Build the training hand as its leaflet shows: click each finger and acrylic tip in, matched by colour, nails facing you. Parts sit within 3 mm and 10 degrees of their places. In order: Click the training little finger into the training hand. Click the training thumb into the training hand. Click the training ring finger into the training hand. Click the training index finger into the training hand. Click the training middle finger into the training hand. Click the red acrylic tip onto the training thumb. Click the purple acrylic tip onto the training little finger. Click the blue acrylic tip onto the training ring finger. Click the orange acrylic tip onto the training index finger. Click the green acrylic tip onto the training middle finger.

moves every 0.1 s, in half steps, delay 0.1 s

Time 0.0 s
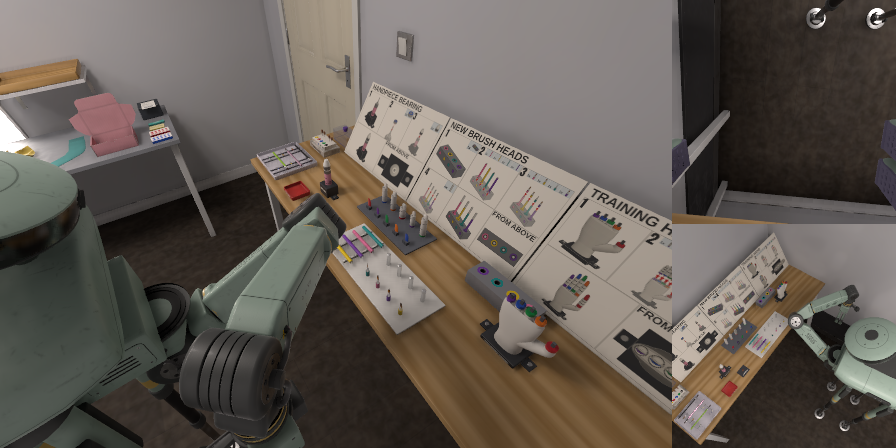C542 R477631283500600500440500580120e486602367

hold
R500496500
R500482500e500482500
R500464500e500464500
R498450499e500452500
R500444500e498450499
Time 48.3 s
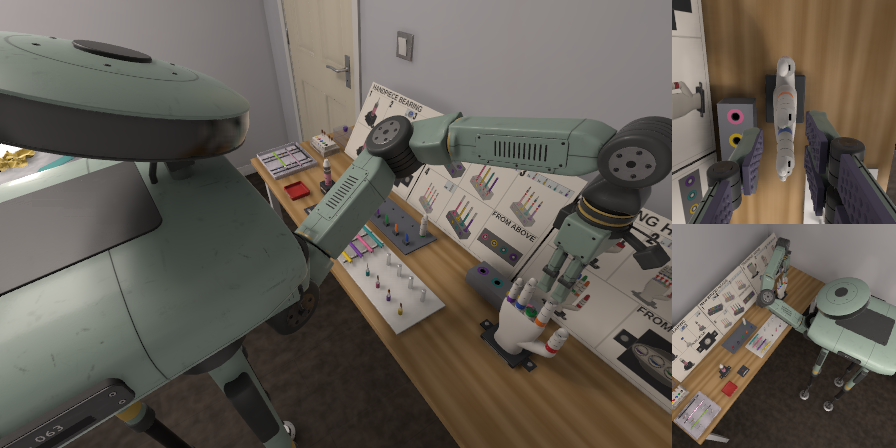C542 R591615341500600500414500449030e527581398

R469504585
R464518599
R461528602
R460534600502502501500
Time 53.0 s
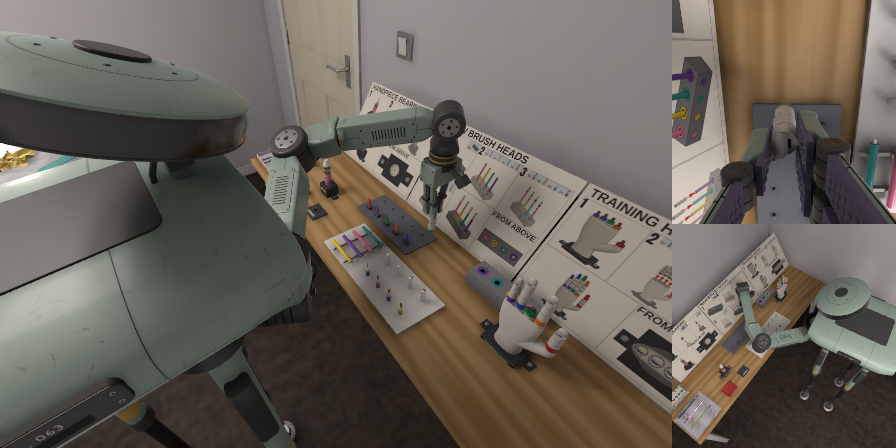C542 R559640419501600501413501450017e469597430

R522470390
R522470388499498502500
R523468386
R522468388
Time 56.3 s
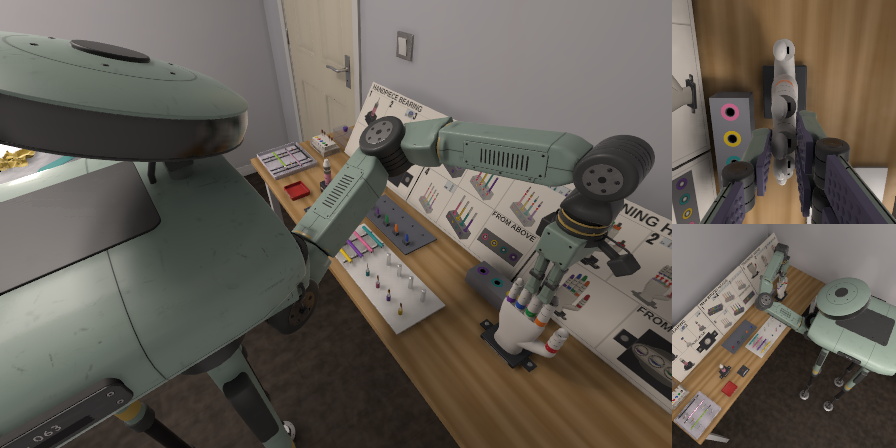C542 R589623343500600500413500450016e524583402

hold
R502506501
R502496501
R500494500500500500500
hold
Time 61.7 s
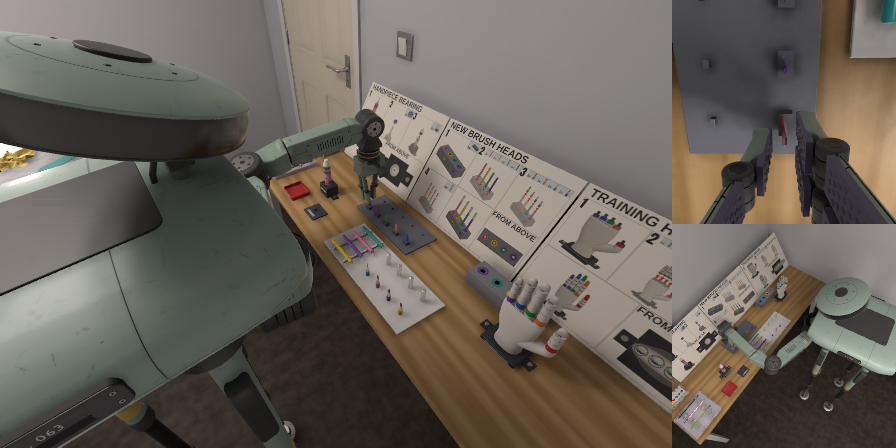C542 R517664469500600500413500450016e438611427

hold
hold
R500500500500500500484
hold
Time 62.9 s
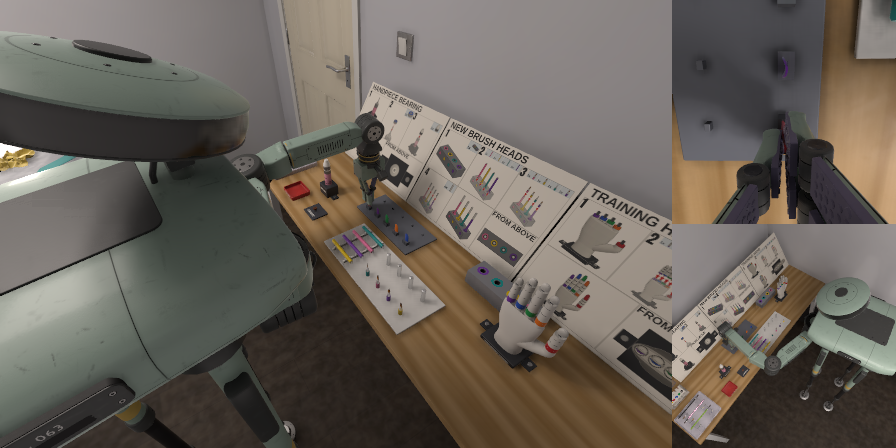C542 R517666469500600500413500450002e438613427

R500480500
R501460498
R505438487
R512430471
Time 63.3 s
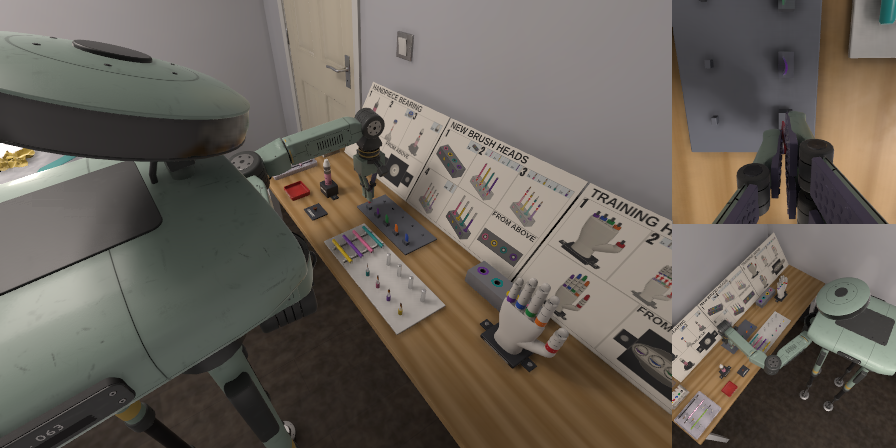C542 R518661469500600500413500450002e438611427

R524438443
R535460416
R542474398
R544478395
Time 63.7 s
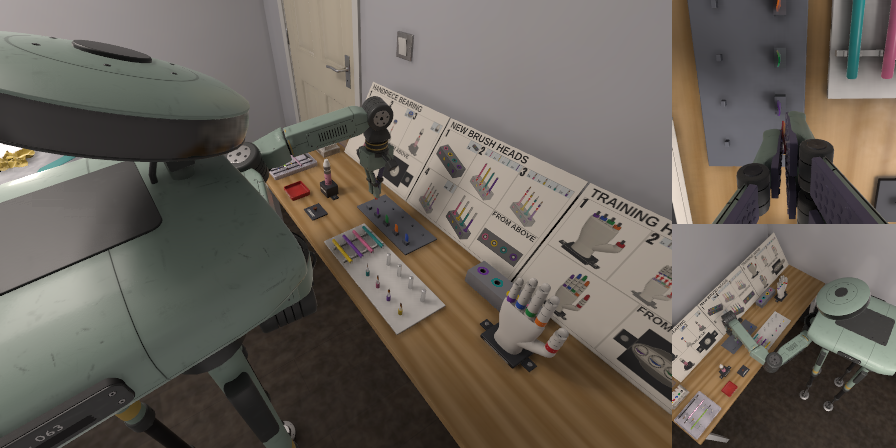C542 R523649456500600501413500450002e439604426

R544478392
R545478393
R545478393
R545480393
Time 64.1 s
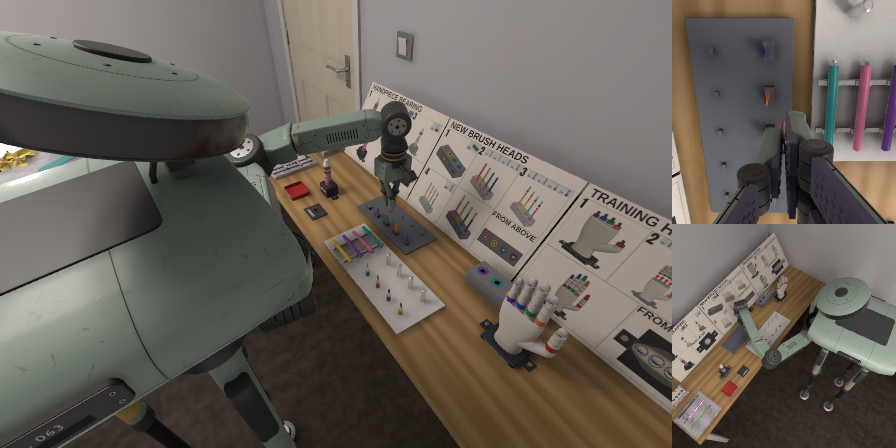C542 R532645434500600501413500450002e442599426

R547478392
R547478392498498499500
R545478393
R544480395
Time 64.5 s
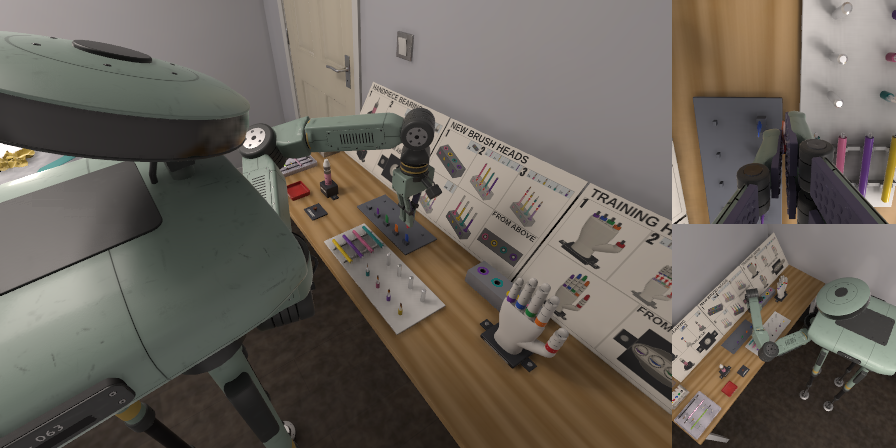C542 R541640411500600501414501450001e452593427

R545478393
R545478393e582482498
R545478393e591494500
R545480393e596492494
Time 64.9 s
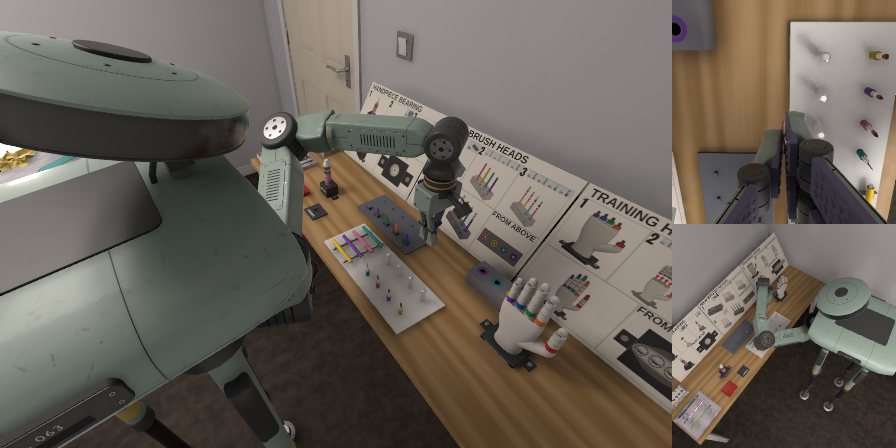C542 R550636389500600501414500450002e466587426

R547478392e605498488
R544478395e603494479
R545480393e603486469
R547482394e607494464
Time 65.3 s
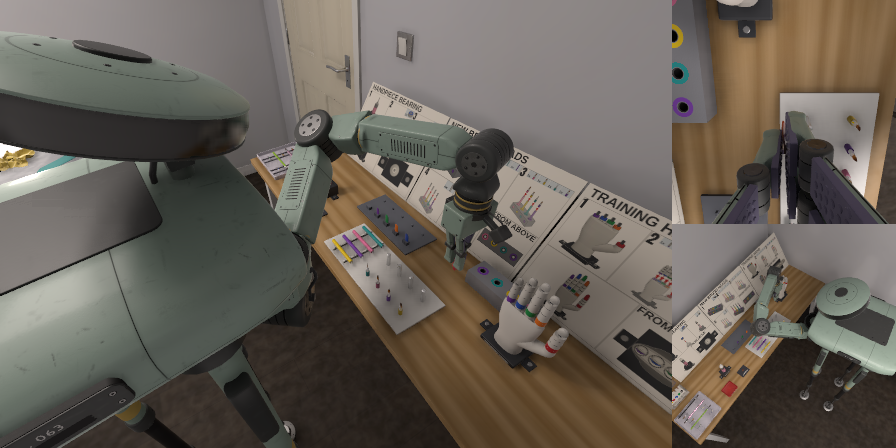C542 R559631367500600501414500450002e487586423

R550486394e607498457
R553490397e602494448
R556494399e604506442
R560498400e603510436
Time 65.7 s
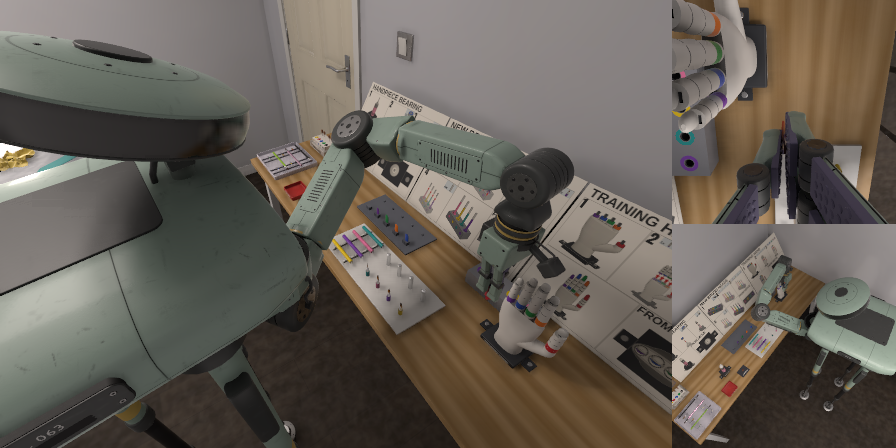C542 R569628345500600500414500449001e509584414

R573502420e587506434
R584504441
R583504471498498499500
R575504495
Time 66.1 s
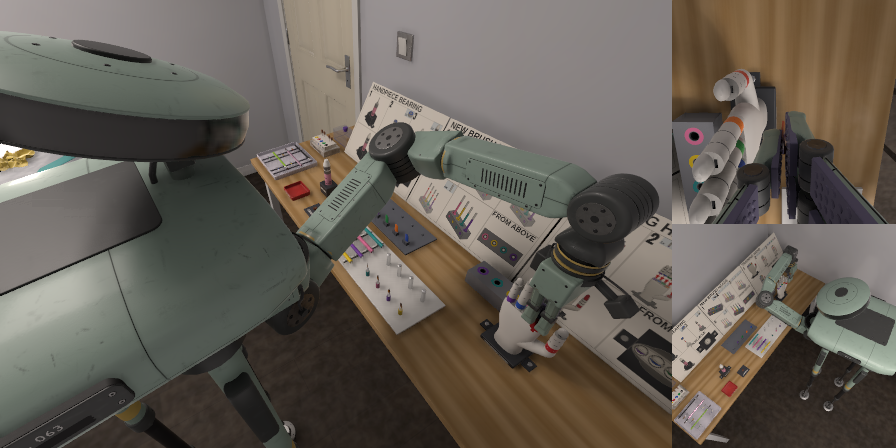C542 R585628329499600500414499449001e528585400

R555504507
R537504508
R521502506
hold
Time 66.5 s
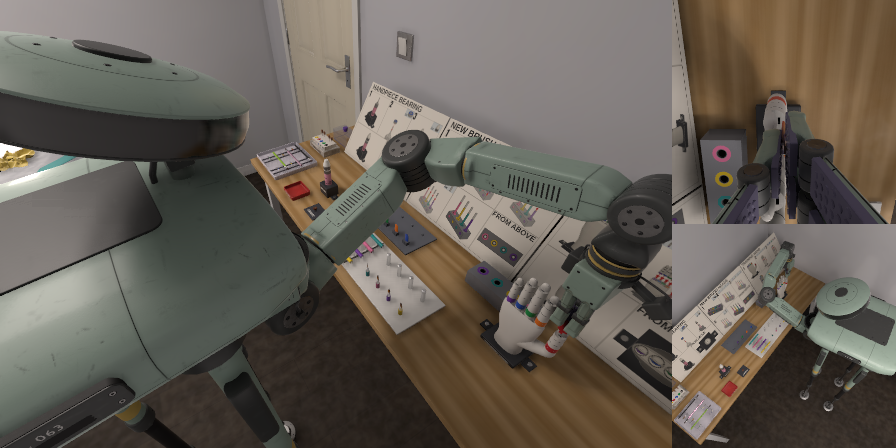C542 R595629330499600500414499449002e534587394

hold
hold
hold
R500506503
R503510502
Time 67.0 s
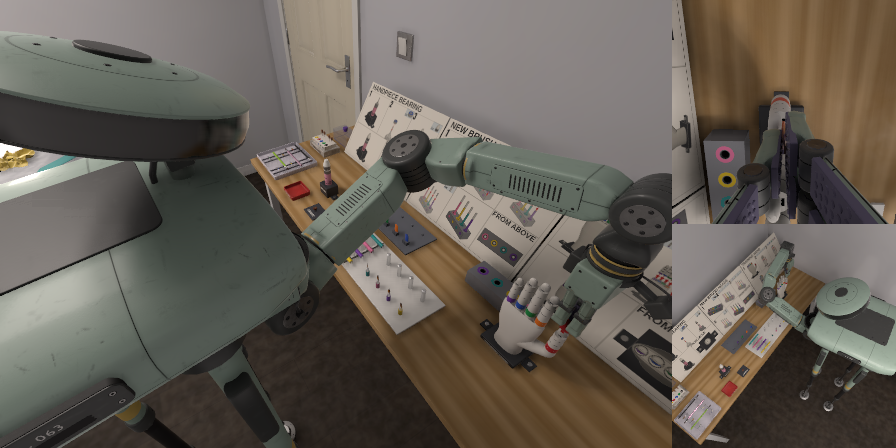C542 R595629330500600500414500449002e534587394

R503514502
R502514501
R502512501
R502510501
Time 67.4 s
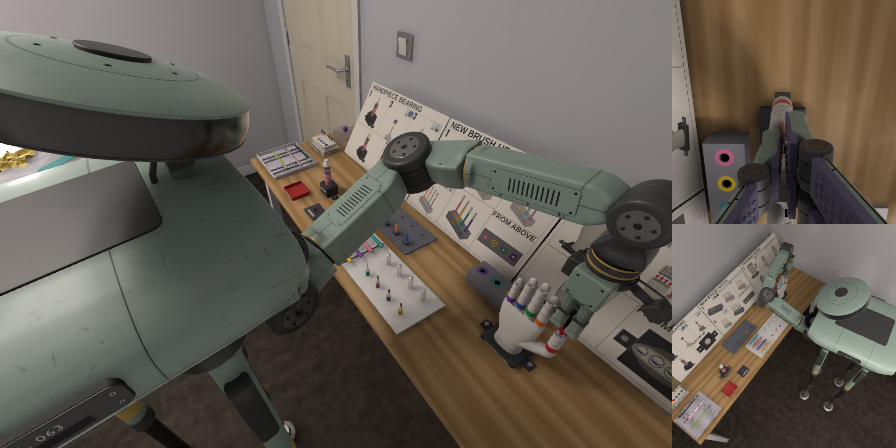C542 R596632330500600500414500449002e534588394

R500512500
R499514502
R499516502
R500520500
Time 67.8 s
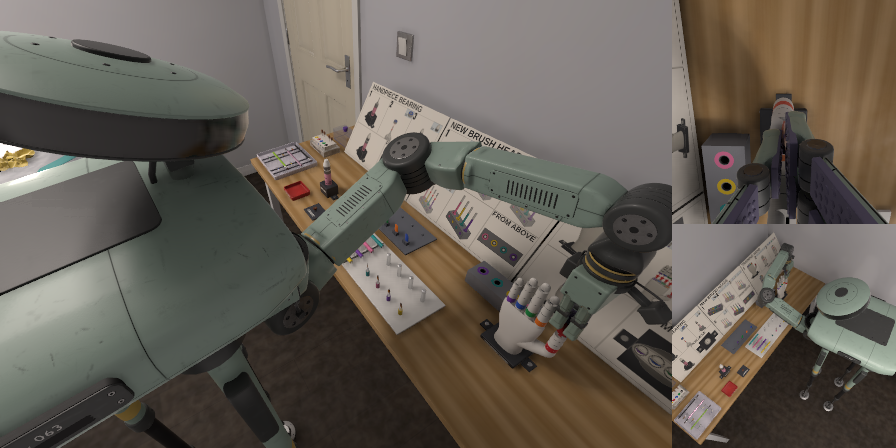C542 R596633330500600500414500449001e534589395

hold
hold
R500504500
R500498500
R500496500
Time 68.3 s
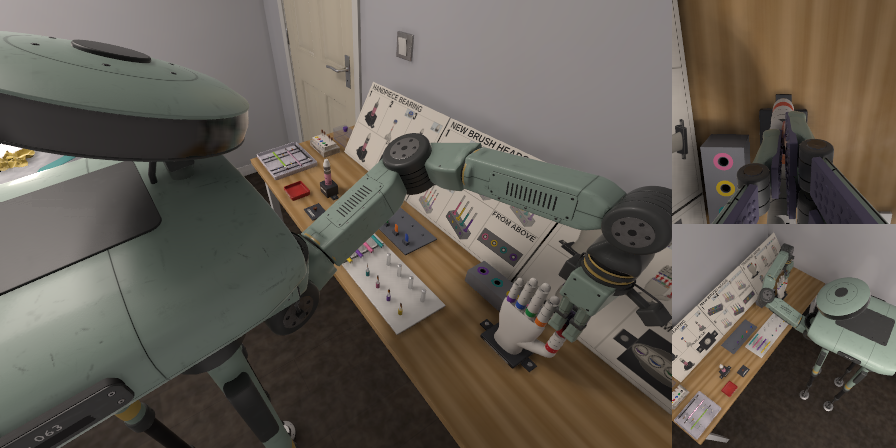C542 R596634330500600500414500449001e535589395

hold
hold
R499498502500500500510
hold
hold
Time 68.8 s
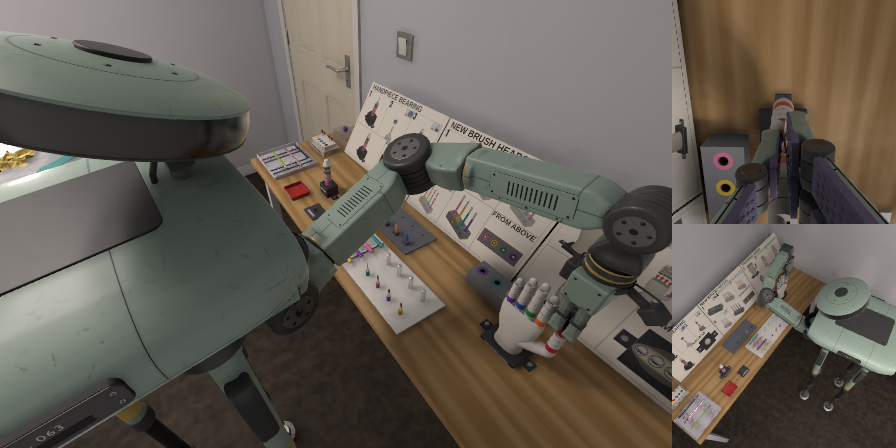C542 R596634330500600500414500449007e535589395

hold
hold
hold
R498490499
R498472499
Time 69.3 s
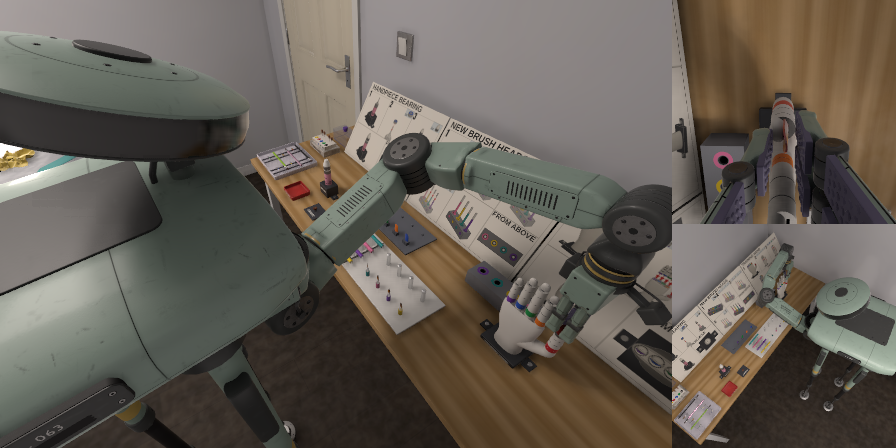C542 R596634330500600500414500449016e534589395

R491462493
R472466483
R452480477
R436492481
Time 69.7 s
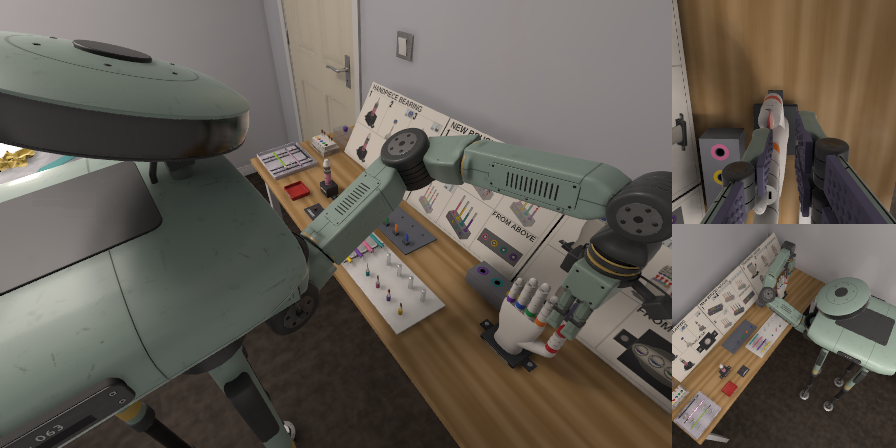C542 R592627328500600500414500449016e533586394

R432498503500502500500
R434500540
R437500575500504500500
R436500595499506502500
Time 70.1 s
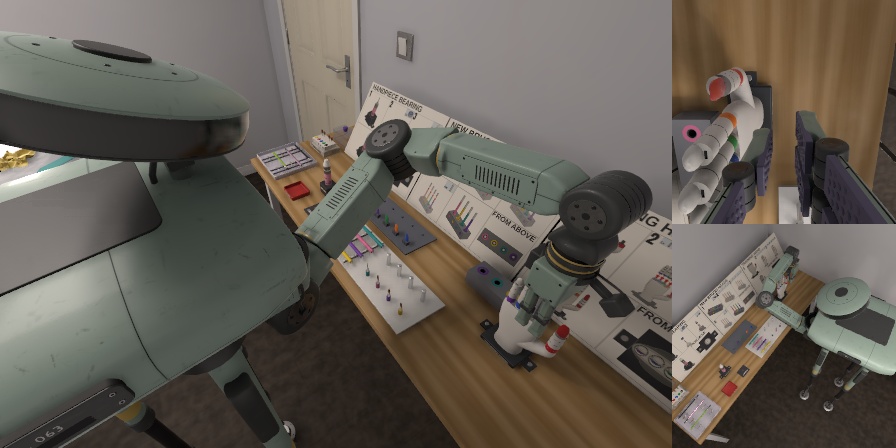C542 R578627332501600500414501450016e527584400

R437504600500506503500
R442508604500506503500
R447512603500506503500
R448516609500506503500
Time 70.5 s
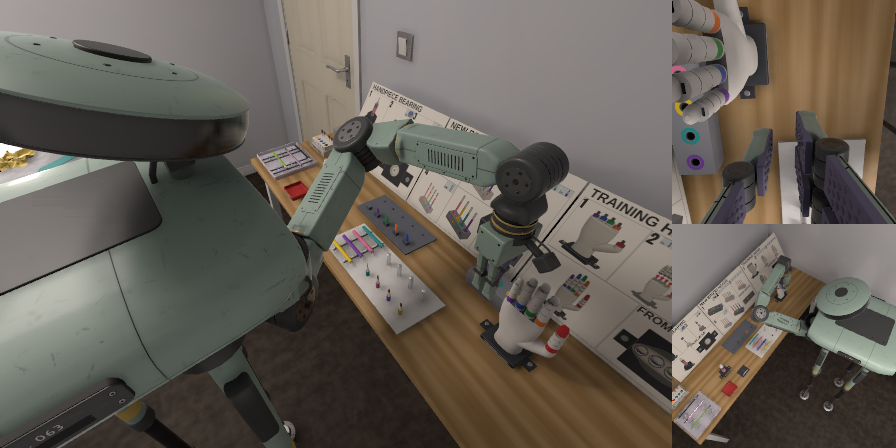C542 R566628352501600500411500454016e510588416

R453520608502506501500e406528546
R455524610502506501500e394518539
R456526608502506501500e391504526
R458526606502506501500e392502518
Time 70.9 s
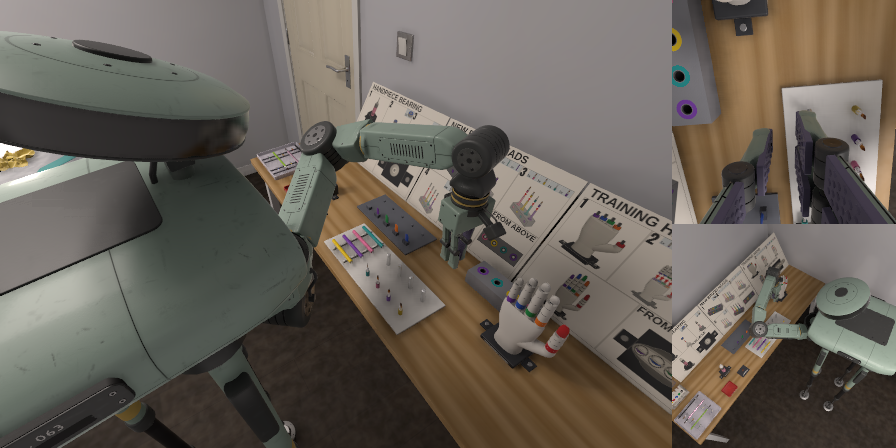C542 R556632374500600500409500457016e489594426

R456526608502506501500e401512514
R458526606500506500500e404504503
R458526609500506500500e412508500
R457526611502506501500e422520500
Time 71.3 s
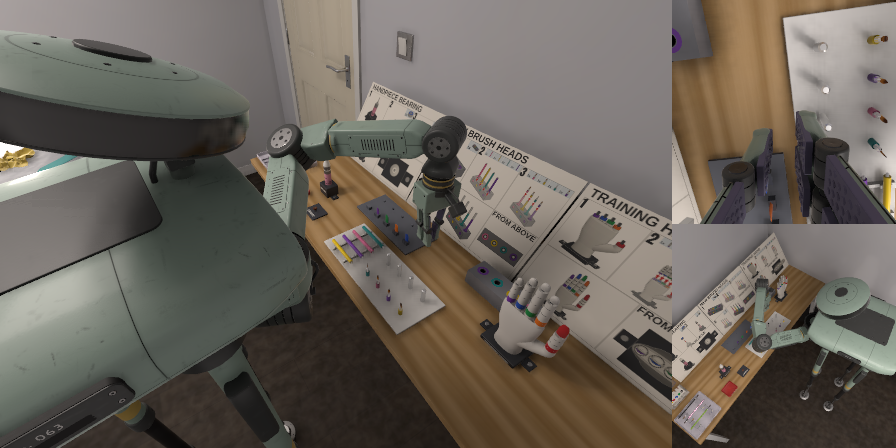C542 R548637396501600500408500461016e468596429

R456526608502508501500e430516496
R456528608502506501500e432504490
R459526605500506500500e442508490
R459526608500506500500
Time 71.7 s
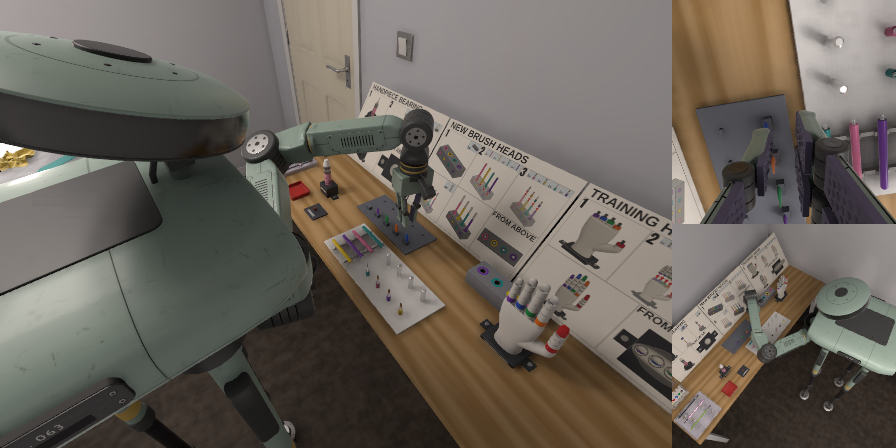C542 R539643419500600500406500466016e452598428

R459526605502506501500
R459524605503506500500
R459526605e470496489
R458526606502504501500e477488490
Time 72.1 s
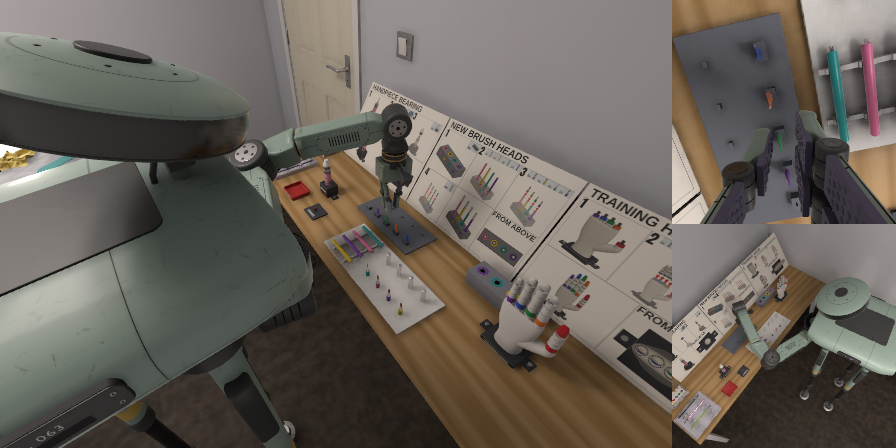C542 R531648441500600500405500470016e444604428

R464526591
R472530575
R481534551501500498500
R492532524
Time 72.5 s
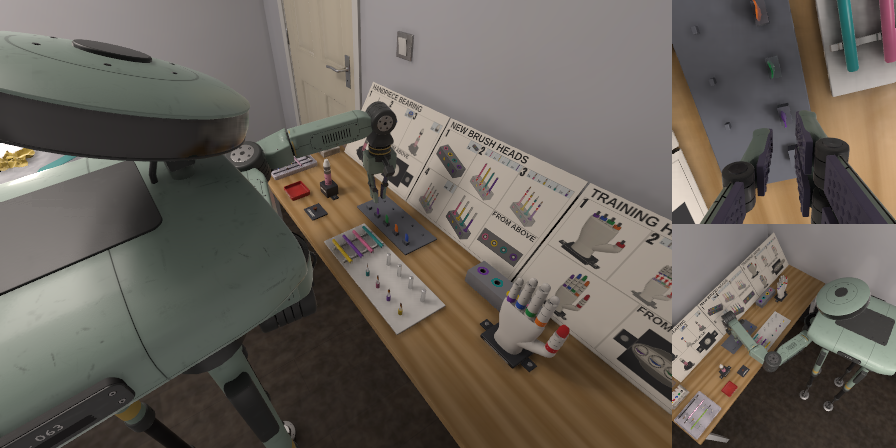C542 R523654459500600499404499472016e440604427

R499524504
R503512500
hold
hold
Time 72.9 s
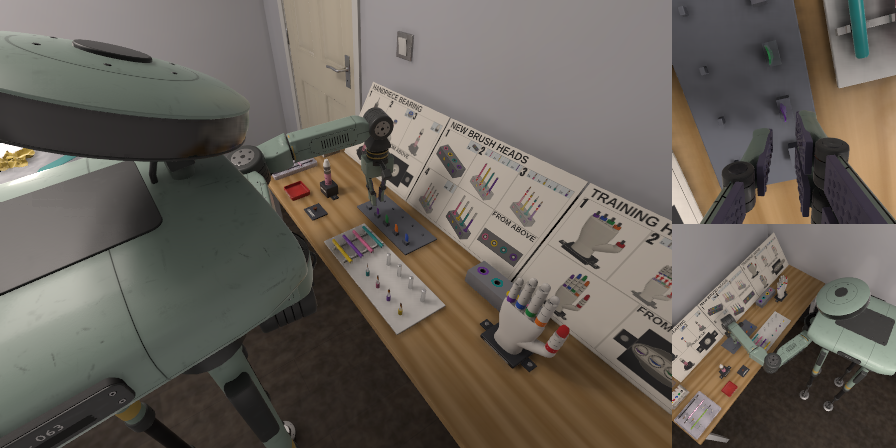C542 R523658461500600500404500472016e439607427

R501500498
hold
R500504500
R497518500
R497532500
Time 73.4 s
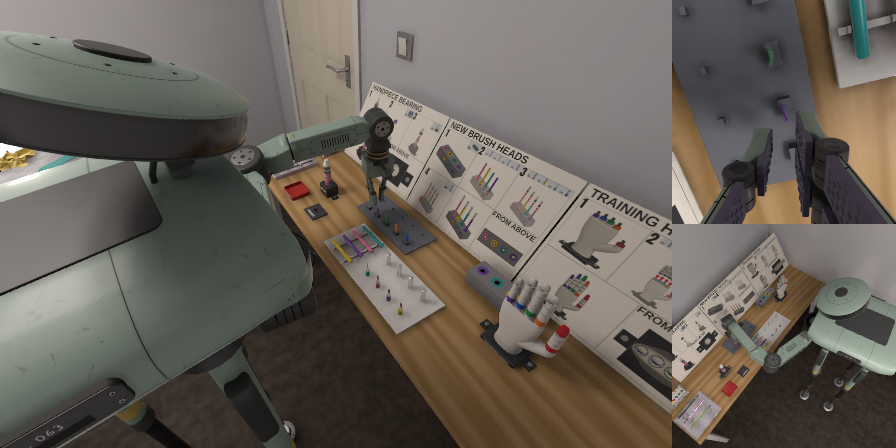C542 R523659461500600500404500472016e439607427

R498536499
R500530500
R500518500
hold
